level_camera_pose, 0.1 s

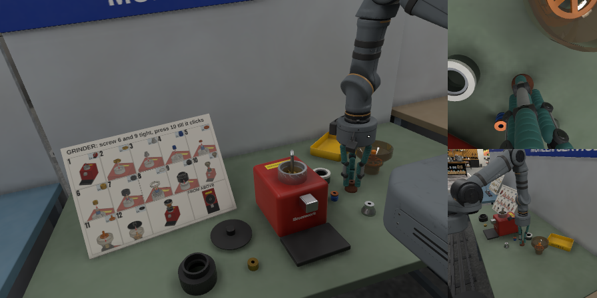R 329 508 726, 1 100 0, 97 -1 24, 21. Base. Camera 542, -5 44 90, 99 12 0
R582627431501600500597499524021 B500500500

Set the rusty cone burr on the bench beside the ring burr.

R582627431501600500597499524035
